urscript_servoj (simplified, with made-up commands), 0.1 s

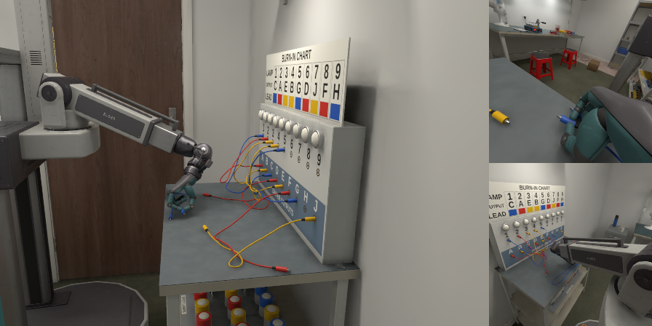R joints 21 68 72 -38 -91 163, 437 -308 17, 9 -43 -90, -98 -21 0, 0, tips 18 37 104, 19 57 103, 7 32 70, -8 29 64, -17 31 57. Torso joints 700. Base. Camera 330 -1456 469, 26 94 -23, 96 -26 2
servoj([0.3732, 1.1816, 0.072, -0.6707, -1.5841, 2.8463])
rq_move(255)
set_thumb([0.018, 0.037, 0.104])
set_index([0.019, 0.057, 0.103])
set_middle([0.007, 0.032, 0.070])
set_ring([-0.008, 0.029, 0.064])
set_little([-0.017, 0.031, 0.057])
set_torso([0.700])
set_base([0.000, 0.000, 0.0000])

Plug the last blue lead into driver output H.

servoj([0.3741, 1.1895, 0.071, -0.6747, -1.5844, 2.8348])
set_thumb([0.018, 0.041, 0.101])
set_index([0.020, 0.051, 0.100])
set_ring([-0.008, 0.029, 0.063])
set_little([-0.016, 0.031, 0.057])
